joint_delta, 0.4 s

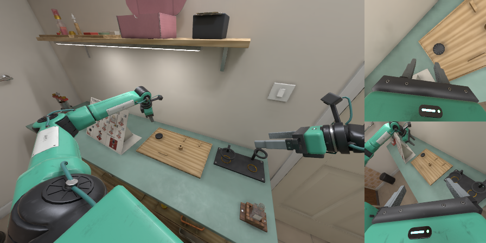R joints 57 24 -30 119 -96 87 12, 510 -16 385, 13 81 -58, 91 -33 -25, 110. L joints 57 79 -53 94 -110 79 -26, 586 614 194, 30 17 -94, -59 -74 -32, 49. Torso joints 629. Base. Camera 128 51 656, 67 45 -58, 56 -83 0

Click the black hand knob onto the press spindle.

L459496498496507449676515 B500500500
